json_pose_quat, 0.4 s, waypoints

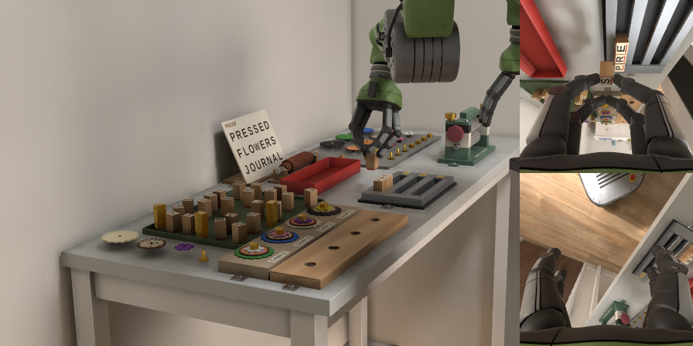R 341 -154 176, 0 0 -100, 35 94 0, 126, tips 18 -74 147, 18 74 147, -18 74 147, -18 -74 147. L 501 104 105, -26 32 -91, -76 -65 -1, 15, tips 18 15 146, 18 -16 146, -18 -6 145, -18 6 145. Base. Camera -1139 847 497, 93 -28 -24, -30 -95 -3
{"right": {"position": [0.341, -0.154, 0.176], "rotation": [0.001, 0.175, 0.985, 0.000], "gripper": 0.126, "thumb": [0.018, -0.074, 0.147], "index": [0.018, 0.074, 0.147], "middle": [-0.018, 0.074, 0.147], "ring": [-0.018, -0.074, 0.147]}, "left": {"position": [0.501, 0.104, 0.105], "rotation": [0.091, -0.888, 0.408, 0.190], "gripper": 0.015, "thumb": [0.018, 0.015, 0.146], "index": [0.018, -0.016, 0.146], "middle": [-0.018, -0.006, 0.145], "ring": [-0.018, 0.006, 0.145]}, "base": [0.000, 0.000, 0.000]}

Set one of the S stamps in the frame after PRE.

{"left": {"position": [0.512, 0.057, 0.092], "rotation": [0.084, -0.897, 0.392, 0.188], "gripper": 0.000, "thumb": [0.018, 0.006, 0.143], "index": [0.018, -0.002, 0.141], "middle": [-0.018, 0.005, 0.140], "ring": [-0.018, -0.005, 0.140]}}
